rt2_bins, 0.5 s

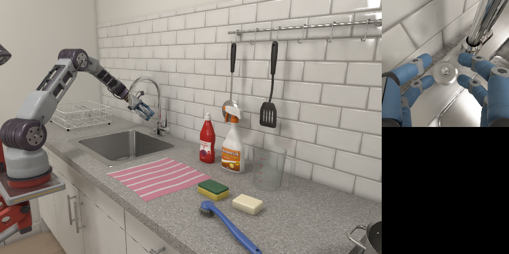R 1007 158 282, 53 -52 -67, -70 -71 -1, 36, tips 18 -26 147, 18 26 147, -18 26 147, -18 -26 147. Camera 39 -1270 634, 66 71 -24, 74 -68 1

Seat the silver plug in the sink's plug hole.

0 148 109 92 128 128 128 182 128 128 128 128 128 128 128 128 128 128 128 128
